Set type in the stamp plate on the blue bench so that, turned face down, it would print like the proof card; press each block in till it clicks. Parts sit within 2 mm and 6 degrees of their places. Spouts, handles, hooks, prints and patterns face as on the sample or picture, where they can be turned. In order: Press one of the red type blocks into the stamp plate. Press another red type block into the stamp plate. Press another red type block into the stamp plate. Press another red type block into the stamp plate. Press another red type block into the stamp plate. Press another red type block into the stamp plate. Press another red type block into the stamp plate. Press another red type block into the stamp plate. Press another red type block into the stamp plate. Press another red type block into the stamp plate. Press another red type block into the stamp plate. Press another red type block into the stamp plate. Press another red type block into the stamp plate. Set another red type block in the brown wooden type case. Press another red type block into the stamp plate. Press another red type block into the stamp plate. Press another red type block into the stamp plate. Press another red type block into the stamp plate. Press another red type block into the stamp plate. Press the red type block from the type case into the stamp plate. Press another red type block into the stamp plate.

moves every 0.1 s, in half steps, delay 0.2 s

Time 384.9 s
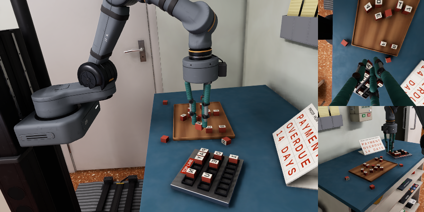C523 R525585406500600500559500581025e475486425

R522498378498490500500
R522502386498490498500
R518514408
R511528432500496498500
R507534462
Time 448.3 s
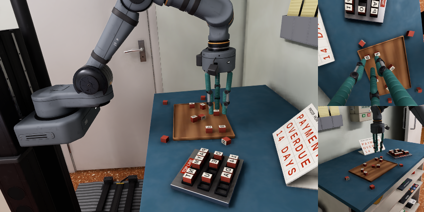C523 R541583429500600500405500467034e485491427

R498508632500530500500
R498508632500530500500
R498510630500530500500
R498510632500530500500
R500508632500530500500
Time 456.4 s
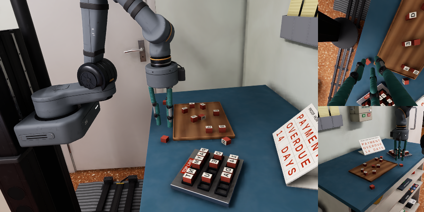C523 R496590423500600502549498587034e454478434

hold
hold
hold
R500512500498500502500
R502526498
R502532498
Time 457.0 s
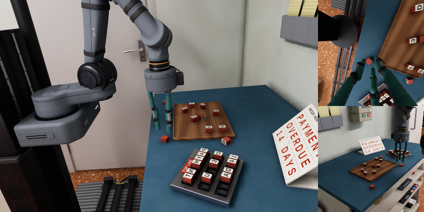C523 R495593422500600500550499586034e455478434

R500532500
R498524500
R500516500
R500508500
R500504500
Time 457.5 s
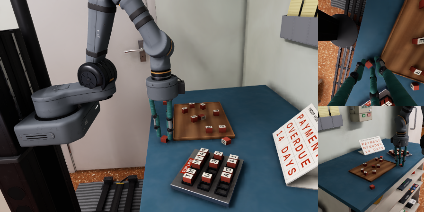C523 R496601422499600500550501586033e462480432

hold
hold
R500500500500500500466
R500502500
hold
hold
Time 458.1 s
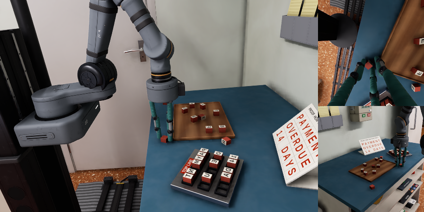C523 R496602422500600500550500586033e463480432

hold
hold
hold
hold
hold
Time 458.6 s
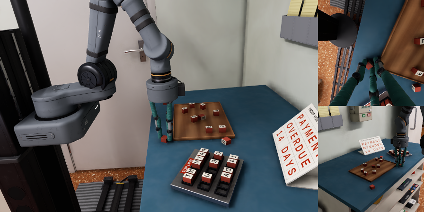C523 R496602422500600500550501586026e463480432

R500494500504500498500
R500488498510500494500
R498488496524502486500
R498488492536502479500
R500490490542500475500e485500432
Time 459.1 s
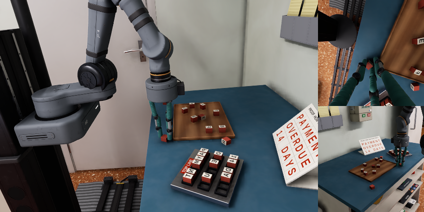C523 R496601422501600503550497586025e461480431

R502490488542500473500e501510428
R504492490540502473500e507516414
R502492488542500473500e510528396
R500494484546500471500e508548374
R496496484547500469500e498564364
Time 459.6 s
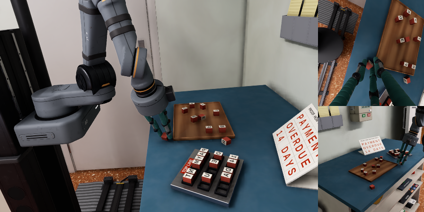C523 R495598420523590538546456577025e458481412

R494500488542500473500e492570374
R492502494536500477500e488572392
R492506496532500481500e488572404
R492508498528500482500e487572414
R494508498524500484500e491566424
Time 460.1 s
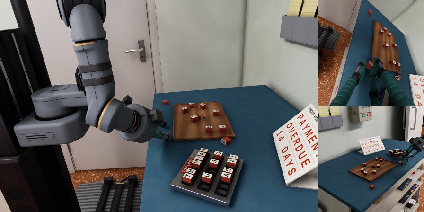C523 R494598416542558570530419550025e458498378

R496508498518500488500e493552450
R498514500e498534474
R500512500
R500504500
R500502500
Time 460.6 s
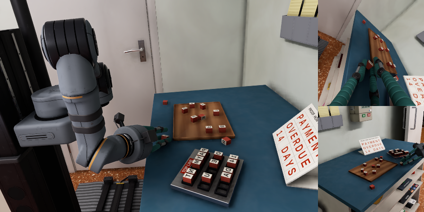C523 R493600416548537579519407532025e456514361

R500502500500500500500
hold
R500502500500500500512
hold
hold
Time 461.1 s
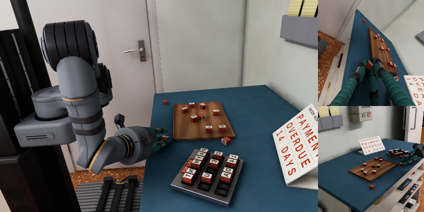C523 R493601415549537579519407532025e456514360

hold
hold
R500498502494500504500
R500498502488500510500
R500496502476500516500
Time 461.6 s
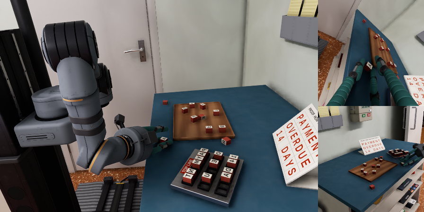C523 R493601415549538579519407532037e456515360

R502496502464500521500
R502496506456500527500e512406640
R502496506453498531500e511416664
R502496506453498531500
R502498504456500527500
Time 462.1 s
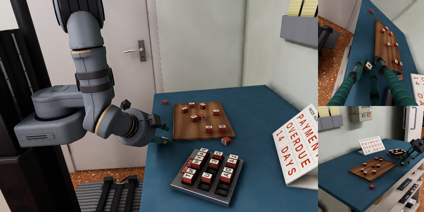C523 R493600416540565565534424555038e458496383

R502500502468500519500e496474604
R502500500478500514500
R500500500488500508500
hold
hold
